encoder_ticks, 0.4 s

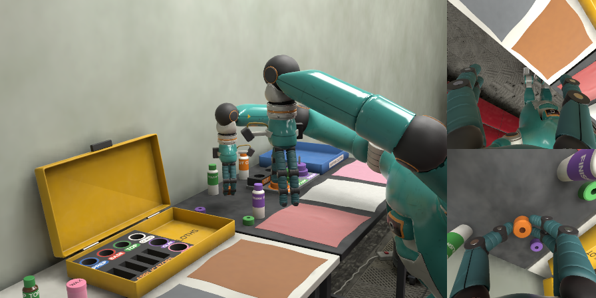R joints 118 83 -70 88 -79 99 124, 564 -340 67, 1 0 -100, 0 100 0, 24, tips 0 -21 145, 12 20 146, -12 20 146. L joints 159 71 -93 86 -58 108 -40, 502 208 246, 0 0 -100, 0 -100 0, 126, tips 0 75 145, 12 -74 147, -12 -74 147. Torso joints 304. Base. Camera 708 1255 597, -8 -97 -24, -100 9 -3
3391,2993,1251,3053,1144,3170,3457,24,0,-21,145,12,20,146,-12,20,146,3855,2861,993,3030,1391,3271,1597,126,0,75,145,12,-74,147,-12,-74,147,304,0,0,2048

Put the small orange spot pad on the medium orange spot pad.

3422,3093,1289,3109,1189,3244,3440,21,0,-19,145,12,19,146,-12,19,146,3855,2861,993,3029,1391,3271,1597,126,0,75,145,12,-74,147,-12,-74,147,304,0,0,2048
